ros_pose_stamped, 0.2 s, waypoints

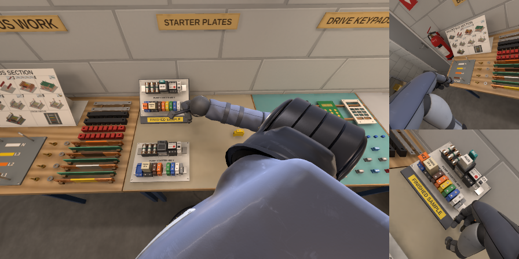R 450 -339 115, 0 1 -100, 92 -39 0, 10, tips 15 29 123, 16 65 124, 6 43 73, -10 40 65, -21 39 59. L 494 358 431, 0 0 -100, -100 0 0, 96, tips 15 12 123, 21 -106 124, 4 -106 125, -13 -107 122, -28 -104 102. Base. Head -44 57. Camera 100 -48 728, 39 -37 -84, -69 -72 0
right_pose: {position: {x: 0.4503, y: -0.3395, z: 0.1151}, orientation: {x: -0.834, y: -0.551, z: -0.002, w: 0.004}}
right_gripper: {position: 0.0100}
right_thumb: {thumb_x: 0.0154, thumb_y: 0.0289, thumb_z: 0.1233}
right_index: {index_x: 0.0160, index_y: 0.0646, index_z: 0.1244}
right_middle: {middle_x: 0.0060, middle_y: 0.0432, middle_z: 0.0732}
right_ring: {ring_x: -0.0102, ring_y: 0.0402, ring_z: 0.0653}
right_little: {little_x: -0.0212, little_y: 0.0392, little_z: 0.0590}
left_pose: {position: {x: 0.4944, y: 0.3584, z: 0.4309}, orientation: {x: 0.707, y: -0.707, z: 0.000, w: 0.001}}
left_gripper: {position: 0.0960}
left_thumb: {thumb_x: 0.0150, thumb_y: 0.0120, thumb_z: 0.1231}
left_index: {index_x: 0.0211, index_y: -0.1056, index_z: 0.1242}
left_middle: {middle_x: 0.0040, middle_y: -0.1062, middle_z: 0.1253}
left_ring: {ring_x: -0.0126, ring_y: -0.1069, ring_z: 0.1215}
left_little: {little_x: -0.0281, little_y: -0.1044, little_z: 0.1022}
base: {forward: 0.0000, left: 0.0000, turn_left: 0.000}
head: {pan: -0.768, tilt: 1.003}

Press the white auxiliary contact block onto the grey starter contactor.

right_pose: {position: {x: 0.4654, y: -0.3887, z: 0.1080}, orientation: {x: -0.815, y: -0.580, z: -0.002, w: 0.004}}
right_gripper: {position: 0.0199}
right_thumb: {thumb_x: 0.0148, thumb_y: 0.0221, thumb_z: 0.1240}
right_index: {index_x: 0.0144, index_y: 0.0711, index_z: 0.1248}
right_middle: {middle_x: 0.0057, middle_y: 0.0432, middle_z: 0.0737}
right_ring: {ring_x: -0.0098, ring_y: 0.0403, ring_z: 0.0659}
right_little: {little_x: -0.0215, little_y: 0.0392, little_z: 0.0598}
left_pose: {position: {x: 0.4944, y: 0.3588, z: 0.4308}, orientation: {x: 0.707, y: -0.707, z: 0.000, w: 0.001}}
